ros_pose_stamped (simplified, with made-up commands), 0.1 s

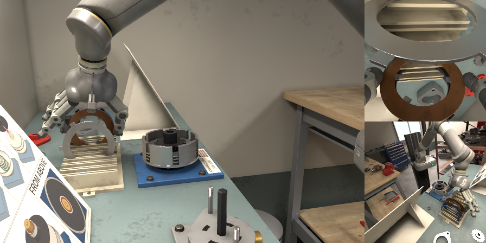R 779 -92 87, 28 -35 -90, 92 36 14, 108, tips 0 -70 176, 30 108 170, 0 62 178, -30 107 170. Base. Camera 424 640 332, 16 -95 -29, -99 -16 -2
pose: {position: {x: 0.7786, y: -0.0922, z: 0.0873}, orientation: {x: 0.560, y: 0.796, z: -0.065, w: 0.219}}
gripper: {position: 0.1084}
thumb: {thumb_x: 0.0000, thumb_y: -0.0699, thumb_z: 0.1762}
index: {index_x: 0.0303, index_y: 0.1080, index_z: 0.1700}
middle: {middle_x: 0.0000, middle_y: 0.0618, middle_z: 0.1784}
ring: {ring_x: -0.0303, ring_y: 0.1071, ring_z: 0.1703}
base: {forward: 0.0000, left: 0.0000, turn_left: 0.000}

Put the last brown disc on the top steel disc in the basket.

pose: {position: {x: 0.7786, y: -0.0921, z: 0.1291}, orientation: {x: 0.564, y: 0.794, z: -0.064, w: 0.215}}
gripper: {position: 0.0938}
thumb: {thumb_x: 0.0000, thumb_y: -0.0578, thumb_z: 0.1771}
index: {index_x: 0.0303, index_y: 0.1030, index_z: 0.1730}
middle: {middle_x: 0.0000, middle_y: 0.0451, middle_z: 0.1784}
ring: {ring_x: -0.0303, ring_y: 0.1011, ring_z: 0.1743}
base: {forward: 0.0001, left: 0.0000, turn_left: 0.001}
